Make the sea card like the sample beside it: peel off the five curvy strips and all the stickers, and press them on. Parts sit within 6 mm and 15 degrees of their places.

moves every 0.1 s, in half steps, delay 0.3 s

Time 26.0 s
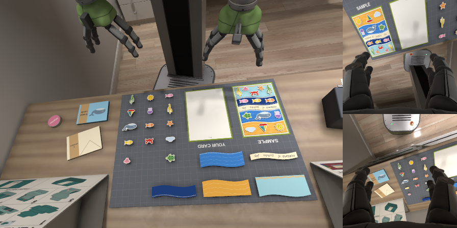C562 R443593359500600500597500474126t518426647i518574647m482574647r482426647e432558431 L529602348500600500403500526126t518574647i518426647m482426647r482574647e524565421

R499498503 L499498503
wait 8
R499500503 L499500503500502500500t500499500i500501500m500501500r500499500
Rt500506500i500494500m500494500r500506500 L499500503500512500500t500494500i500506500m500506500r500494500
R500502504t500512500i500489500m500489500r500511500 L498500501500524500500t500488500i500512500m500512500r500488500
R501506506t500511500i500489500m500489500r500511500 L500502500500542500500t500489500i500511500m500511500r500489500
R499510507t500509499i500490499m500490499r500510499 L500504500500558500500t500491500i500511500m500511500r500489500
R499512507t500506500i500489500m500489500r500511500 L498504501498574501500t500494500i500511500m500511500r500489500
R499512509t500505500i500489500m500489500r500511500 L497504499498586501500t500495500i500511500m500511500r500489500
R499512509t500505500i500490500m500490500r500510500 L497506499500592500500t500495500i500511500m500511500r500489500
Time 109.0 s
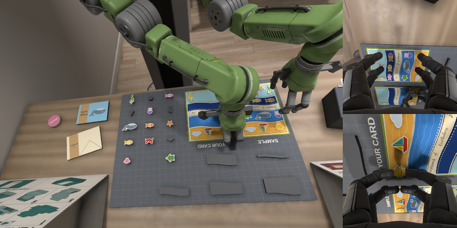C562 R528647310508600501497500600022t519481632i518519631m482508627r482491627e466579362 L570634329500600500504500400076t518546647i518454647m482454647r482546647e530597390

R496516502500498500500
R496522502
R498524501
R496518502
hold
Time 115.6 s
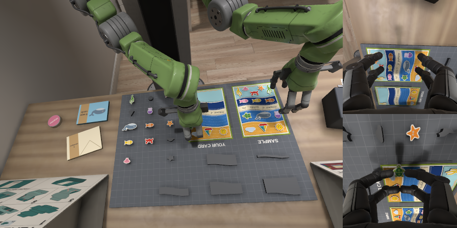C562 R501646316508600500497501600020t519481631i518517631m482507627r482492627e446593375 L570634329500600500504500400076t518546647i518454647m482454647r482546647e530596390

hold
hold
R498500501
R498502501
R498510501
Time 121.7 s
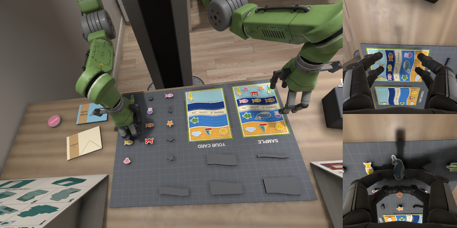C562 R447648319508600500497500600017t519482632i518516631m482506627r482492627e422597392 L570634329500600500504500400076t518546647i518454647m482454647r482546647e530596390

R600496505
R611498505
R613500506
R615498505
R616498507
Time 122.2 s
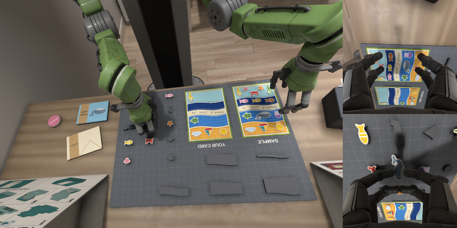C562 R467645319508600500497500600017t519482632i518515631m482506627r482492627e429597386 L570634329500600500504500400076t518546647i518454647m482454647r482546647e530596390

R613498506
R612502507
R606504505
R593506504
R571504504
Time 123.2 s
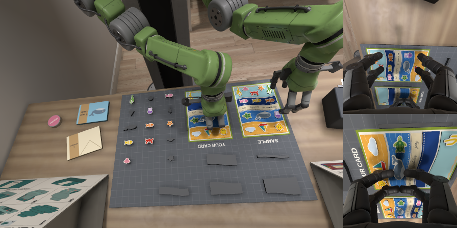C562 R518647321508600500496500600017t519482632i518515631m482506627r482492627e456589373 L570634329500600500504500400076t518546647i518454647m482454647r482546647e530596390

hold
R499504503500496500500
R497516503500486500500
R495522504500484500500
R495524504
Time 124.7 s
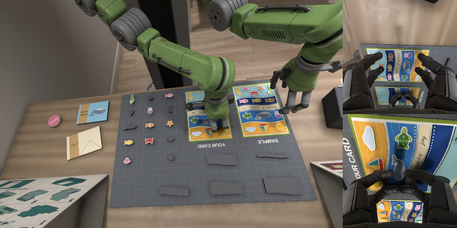C562 R518651321508600501489500599019t519482630i518517630m482507627r482491628e456591373 L570634329500600500504500400076t518546647i518454647m482454647r482546647e530596390

Rt500495502i500507501m500509502r500492502
R496500502m500505502
R496494502r500498501
R494484502t500496501m500503501r500497501
R484472504i500499501
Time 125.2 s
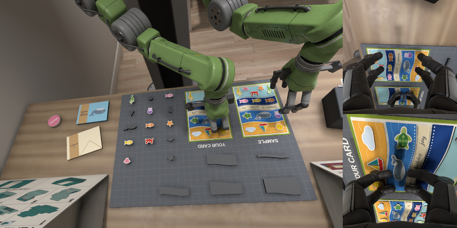C562 R518651322508600501489500599030t519477630i518523630m482519629r482481629e456591373 L570634329500600500504500400076t518546647i518454647m482454647r482546647e530596390

R469466509499502498500t500502499i500497500
R447472514t500504499
R429482517500502500500
R411492520503504501500t500502500
R396498522t500501500
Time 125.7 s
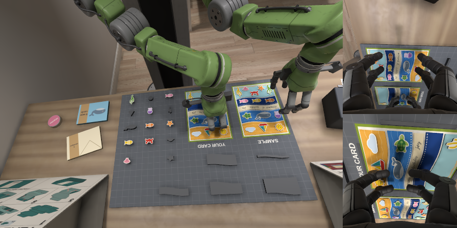C562 R514646323509600500489501599033t519475631i518524631m482522630r482478630e451592376 L570634329500600500504500400076t518546647i518454647m482454647r482546647e530596390

R393500524501504502500
R391500525501504502500
R391500525501504502500
R395502525501504502500
R407502522501504502500
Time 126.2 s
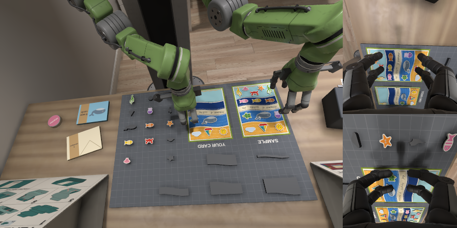C562 R487644328509600500493500600029t519478631i518522631m482522630r482478631e434598387 L570634329500600500504500400076t518546647i518454647m482454647r482546647e530596390

R421502518501504502500
R440502512
R462500507
R481500506
hold
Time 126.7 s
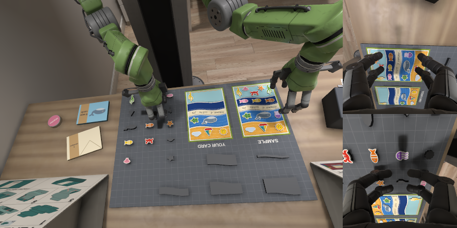C562 R466644333509600500496500600029t519478631i518522631m482522630r482478631e422599399 L570634329500600500504500400076t518546647i518454647m482454647r482546647e530596390

hold
R498502501
R498514501
R498524501
R499524503
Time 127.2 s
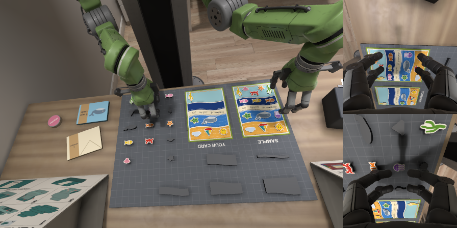C562 R463645334509600500496500600029t519478631i518522631m482522630r482478631e422599400 L570634329500600500504500400076t518546647i518454647m482454647r482546647e530596390

R498518501
hold
R498502501
hold
R499500503t500505500i500495500m500495500r500505500
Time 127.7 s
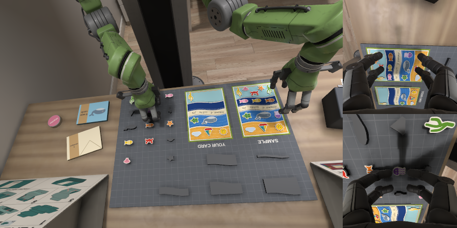C562 R463650334508600501496500600029t519478631i518522631m482522630r482478631e421601400 L570634329500600500504500400076t518546647i518454647m482454647r482546647e530596390

hold
Ri500495500m500495500r500505500
Rt500498500i500495500m500495500r500505500
Rt500498500i500499500m500498500r500502500
Rt500501499i500496498m500498499r500502499
Rt500503498i500495497m500497498r500503498
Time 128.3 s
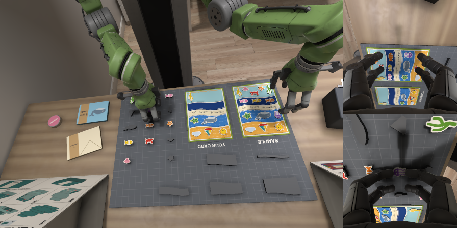C562 R463650334509600500496500600021t519481631i518518631m482517631r482483631e421601400 L570634329500600500504500400076t518546647i518454647m482454647r482546647e530596390

Rm500497498r500503498
Rt500505498i500493497m500495498r500505498
Rt500506498i500492497
R499496503t500507498i500491497m500496499r500504499
R499490503t500507497i500490496m500496499r500504499
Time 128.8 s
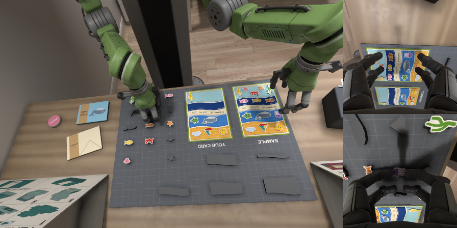C562 R463650334509600500496500600021t519480630i518517630m482513629r482487629e421601400 L570634329500600500504500400076t518546647i518454647m482454647r482546647e530596390

R506484499i500489495m500497499r500503499
R518478497
R536480493
R557484491
R575490488
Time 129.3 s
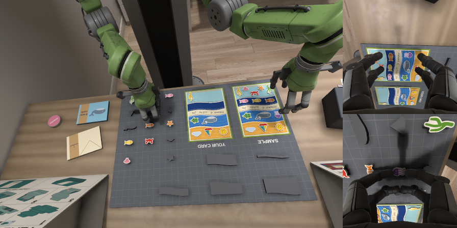C562 R464648333509600500496500600020t519481631i518517631m482507627r482492627e422600399 L570634329500600500504500400076t518546647i518454647m482454647r482546647e530596390

R591496483
R601498481
R605498481
R605498481
R604498480
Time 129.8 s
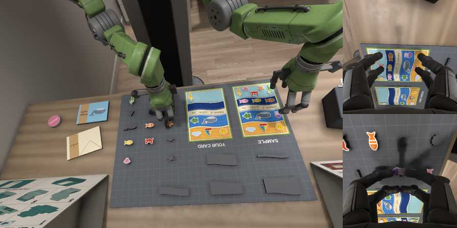C562 R482645330508600501496500600020t519481631i518517631m482507627r482492627e433599388 L570634329500600500504500400076t518546647i518454647m482454647r482546647e530596390

R603498482
R603500482
R597502483
R584504484
R564506488
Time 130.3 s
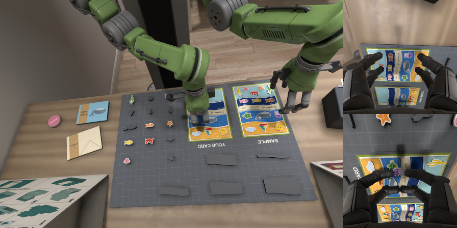C562 R510645325508600501496499600020t519481631i518517631m482507627r482492627e452592376 L570634329500600500504500400076t518546647i518454647m482454647r482546647e530596390

R544504492
R526502495
hold
hold
hold
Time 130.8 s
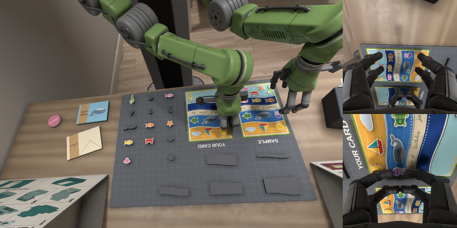C562 R528647321508600501496499600020t519481631i518517631m482507627r482492627e464585370 L570634329500600500504500400076t518546647i518454647m482454647r482546647e530596390

hold
R498510501499508498500
R498520501500514500500
R496526502500510500500
R498520501
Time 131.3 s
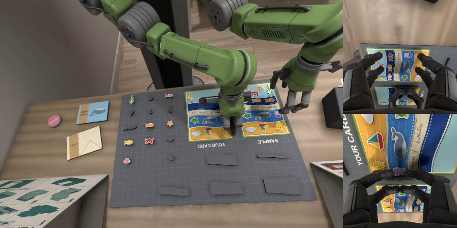C562 R529647321509600500497500600020t519481631i518517631m482507627r482492627e464586370 L570634329500600500504500400076t518546647i518454647m482454647r482546647e530596390

R496514502
Rt500505498i500492497
R496508502t500502499i500497499
R496504502t500499500i500500501m500501500r500499500
R496504502500500500500t500498500i500501500m500502500r500498500
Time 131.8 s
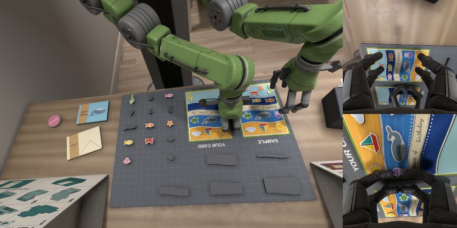C562 R529651321509600500503500600020t519481631i518517631m482507627r482492627e464586370 L570633329500600500504500400076t518546647i518454647m482454647r482546647e530596390

Rt500497500i500502500m500503500r500497500
Rt500497500i500503501m500503500r500497500
Rt500494501i500507501m500508501r500492501
Ri500507501m500510502r500490502
Rt500496502i500507501m500509502r500491502
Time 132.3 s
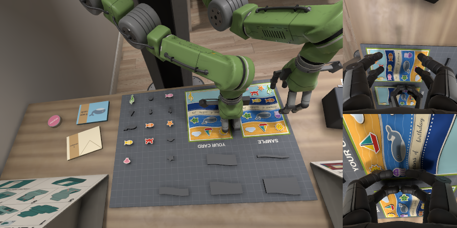C562 R529651320509600500503500600023t519479630i518518630m482509627r482490627e464587370 L570634329500600500504500400076t518546647i518454647m482454647r482546647e530596390

Ri500506501m500506502r500494502
R497498503
R497490503i500503501m500502501r500498501
R490478507t499500501
R481466512t500503500m500500501r500500501
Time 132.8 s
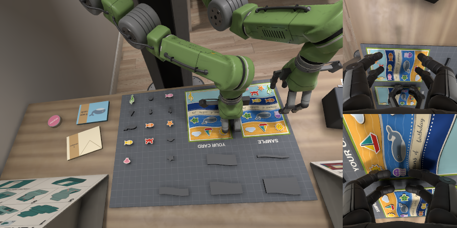C562 R529651320509600500503500600034t519475630i518525630m482520630r482480630e464586370 L570634329500600500504500400076t518546647i518454647m482454647r482546647e530596390

R464468524t500508499i500494500m500496501r500504501
R447476533500498500500i500489500m500495500r500505500
R429488543i500494500
R416496549501496502500t500502500i500494500
R410500554501496502500t500497500i500499500
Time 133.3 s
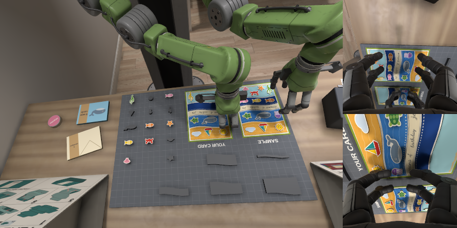C562 R524645324509600499503500600029t518479631i518525631m482519631r482480631e457590375 L570634329500600500504500400076t518546647i518454647m482454647r482546647e530596390

R409500556501496502500t500500499i500495498m500496498r500504498
R409502556501496502500t500502500i500498500m500500501r500501500
R407502557503496501500t500502499i500497498m500498499r500502499
R413502552t500504498i500495498m500496498r500504498
R426502546501496502500t500501500i500501500m500501500r500499501
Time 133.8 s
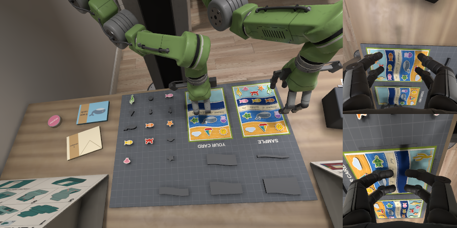C562 R502644337509600499499501600020t518481630i518517630m482515630r482485630e438599389 L570634329500600500504500400076t518546647i518454647m482454647r482546647e530596390

R441502536
R458502524
R476500515
R490500507r500499500
hold
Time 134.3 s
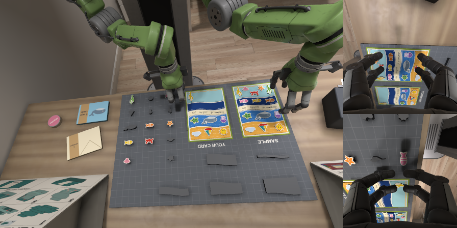C562 R484644348509600500497501600016t518484630i518516630m482515630r482485630e424602401 L570634329500600500504500400076t518546647i518454647m482454647r482546647e530596390

hold
R499502503
R499512503
R499524503
R499524503
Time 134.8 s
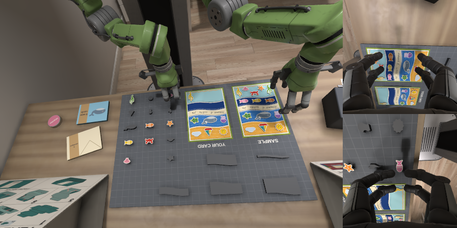C562 R482645349509600500497500600017t518484630i518517630m482516630r482484631e423602402 L570634329500600500504500400076t518546647i518454647m482454647r482546647e530596390

R498518501
R498510501
hold
hold
Rt500503500i500498500m500498500r500503500
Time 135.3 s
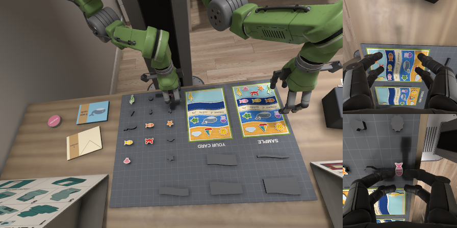C562 R482650349509600500497500600017t518484630i518517630m482516630r482484631e423604402 L570634329500600500504500400076t518546647i518454647m482454647r482546647e530596390

Rt500505500i500496500m500495500r500505500
Ri500496500r500505500
Rt500499500i500496500m500495500r500505500
Ri500496500m500495500r500505500
Ri500500501m500495500r500505500
Ri500501500m500495500r500505500
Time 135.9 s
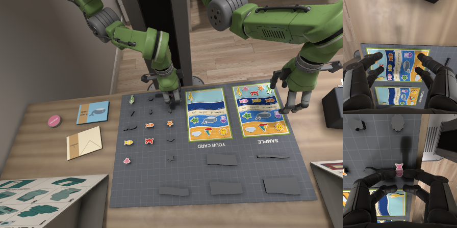C562 R482650349509600500497500600010t518487631i518513630m482512630r482488631e423604402 L570634329500600500504500400076t518546647i518454647m482454647r482546647e530596390

Rt500501500i500499500m500499500r500501500
Rt500504499i500495498m500497498r500503498
Rt500506498i500492497m500494496r500506496
Rt500504498i500493497m500495497r500505497
R499494503m500496498
R500488500
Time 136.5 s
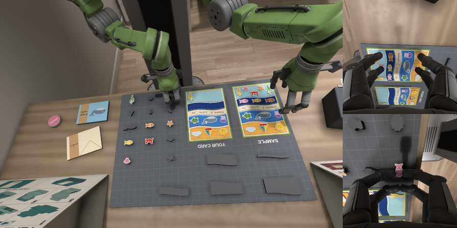C562 R482650349509600500497500600009t518486631i518512631m482506630r482494630e423604402 L570634329500600500504500400076t518546647i518454647m482454647r482546647e530596390

R511480495t500504498i500493496r500505497
R527478486t500505497i500492496m500495497
R549482473t500506497i500491495m500494497r500506496
R567490463t500507497i500489495m500493496r500508496
R576500459
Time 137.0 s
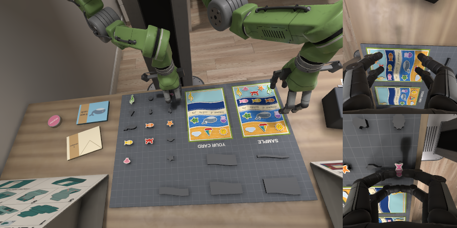C562 R484647348509600500497500600009t518486631i518512631m482506630r482494630e425603400 L570634329500600500504500400076t518546647i518454647m482454647r482546647e530596390

R574504460
R558504469
R539502479
R518502490
hold
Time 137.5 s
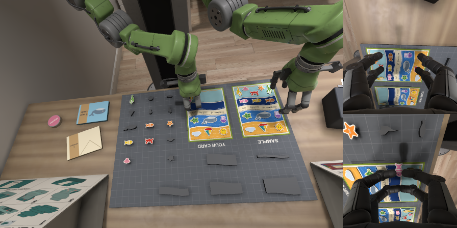C562 R502647338508600501497500600009t518486632i518511632m482506630r482495630e441599388 L570634329500600500504500400076t518546647i518454647m482454647r482546647e530596390

hold
hold
R499510503500498500500
R499520503
R499524503
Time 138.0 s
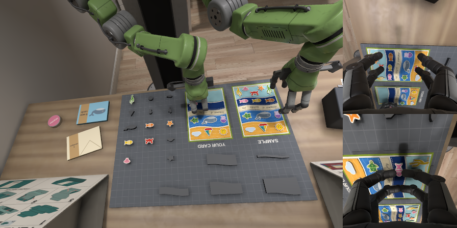C562 R505647336509600500497500600009t518486632i518511632m482506629r482495630e442599386 L570634329500600500504500400076t518546647i518454647m482454647r482546647e530596390

R496522502
R496514502
Rt500505497i500492496m500494497r500506497
R496508502t500502499i500497499m500498499r500502499
R496506502t500499500i500500501m500501500r500499500
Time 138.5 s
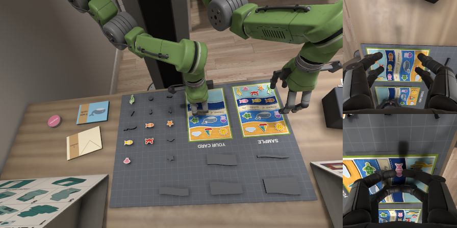C562 R505651336509600500496500600009t518487631i518512631m482506630r482495630e442600386 L570634329500600500504500400076t518546647i518454647m482454647r482546647e530596390

Rt500498501i500501501m500501500r500499500
Rt500497501i500502501m500502500r500498500
Rt500497501i500503501m500502500r500498500
Rt500494501i500506501m500507500r500494500
Rt500494501i500506501m500507500r500492500
Ri500506501
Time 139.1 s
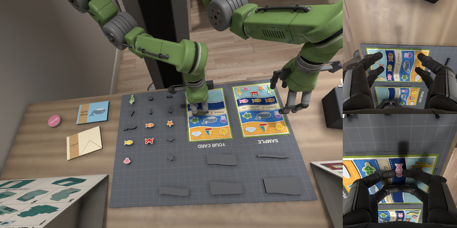C562 R505651336508600500496500600011t518485630i518512631m482508630r482492631e442600386 L570634329500600500504500400076t518546647i518454647m482454647r482546647e530596390

R497502503i500505501m500503501
R497496503r500498500
R497488503m500501500
R488478498i500501500m500501500
R478466490t500503500i500498500
